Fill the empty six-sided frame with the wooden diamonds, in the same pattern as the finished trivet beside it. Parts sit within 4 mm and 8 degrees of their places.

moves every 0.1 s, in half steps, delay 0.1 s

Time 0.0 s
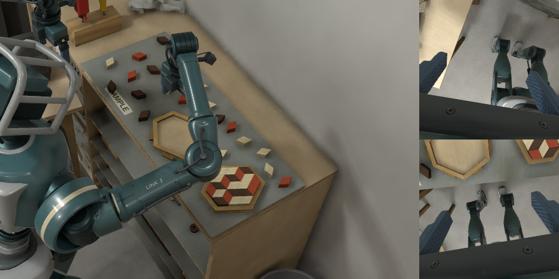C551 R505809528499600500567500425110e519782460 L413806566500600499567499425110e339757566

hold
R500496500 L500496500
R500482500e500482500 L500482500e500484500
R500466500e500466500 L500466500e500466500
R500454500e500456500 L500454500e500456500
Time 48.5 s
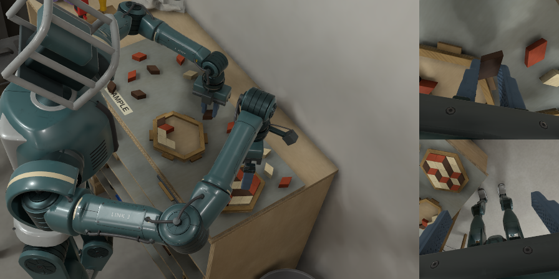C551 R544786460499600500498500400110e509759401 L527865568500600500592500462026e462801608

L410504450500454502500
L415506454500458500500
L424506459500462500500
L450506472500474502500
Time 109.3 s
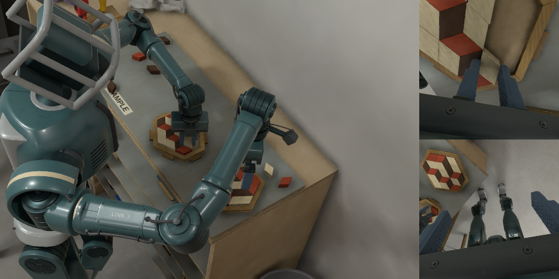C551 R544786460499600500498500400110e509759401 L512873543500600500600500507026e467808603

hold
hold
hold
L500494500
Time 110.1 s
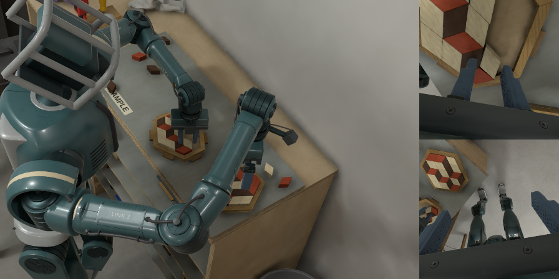C551 R544786460499600500498500400110e509759401 L512869544500600500600500507034e467807604

L466490571500478500503
L453498599500470500500
L448498612500464500500
L448498616500462500500
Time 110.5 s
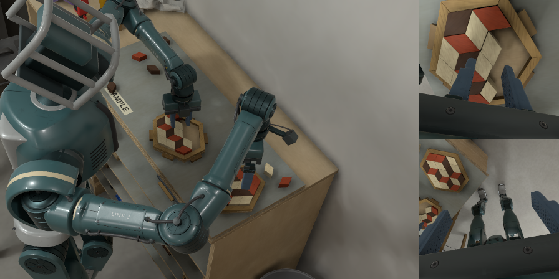C551 R544786460499600500498500400110e509759401 L504867561500600500597500525037e456795612

L448498616500464500503
L445498618500464500500
L445498618500462498500
L445498618500462498500
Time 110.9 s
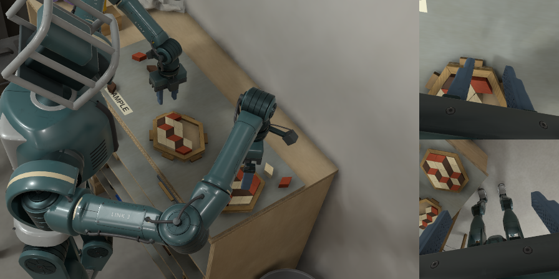C551 R544786460499600500498500400110e509759401 L493867586500600500586500552040e440770615

L447498618500464500500
L447500620500464500500
L445500618500464500500
L445500618500462500500
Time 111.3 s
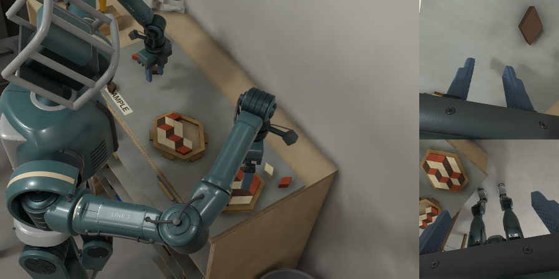C551 R544786460499600500498500400110e509759401 L481867612500600500568500573040e433755612

L448502614500462500500
L449506606500466500500
L456508593500472500500
L470508564500480500500
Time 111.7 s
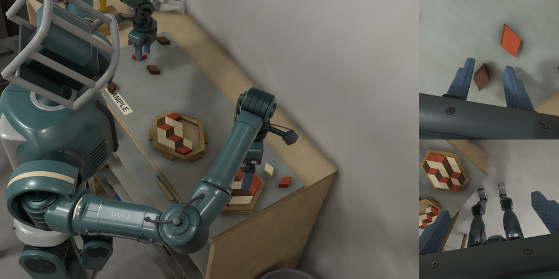C551 R544786460499600500498500400110e509759401 L470868636500600500546500589040e429754611

L486506532500488500500
L493504513
hold
hold
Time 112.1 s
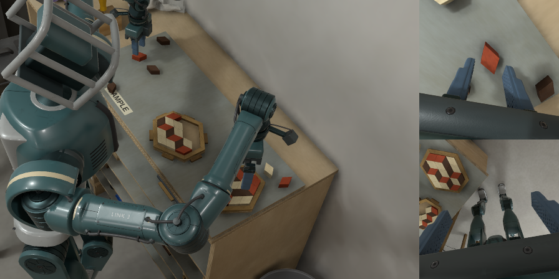C551 R544786460499600500498500400110e509759401 L467870643500600499539501592040e429757612

hold
hold
L502516500502502500500
L502534500502504500500
L502536500500504500500
